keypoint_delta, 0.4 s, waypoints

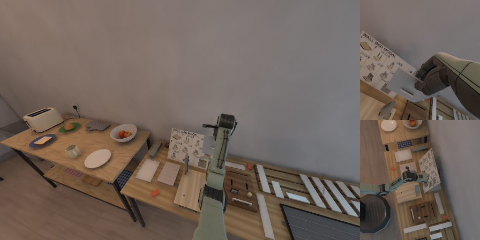R 242 535 605, 2 100 7, 32 -7 95, 0, tips 20 46 148, 31 65 150, 8 66 149, -14 52 67. Base. Head 31 33. Camera 957, 0 55 84, 100 0 0

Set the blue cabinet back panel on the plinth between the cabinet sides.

R416469495499499502496501493t503522491i498490496m499489494r500500500 B500500500 E500501
